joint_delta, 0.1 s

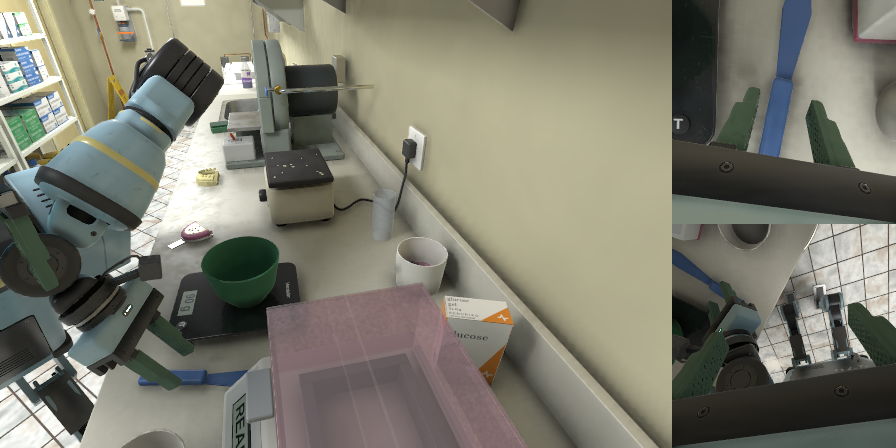R joints 161 -7 -75 58 -61 115 -103, 426 77 262, 0 0 -100, 0 -100 0, 110. L joints 2 147 52 140 -84 76 -51, 412 218 41, 42 32 -85, 61 -79 1, 44. Torso joints 302. Camera 781 99 465, -51 68 -53, 80 60 -1

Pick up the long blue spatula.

L489497504501492505506500
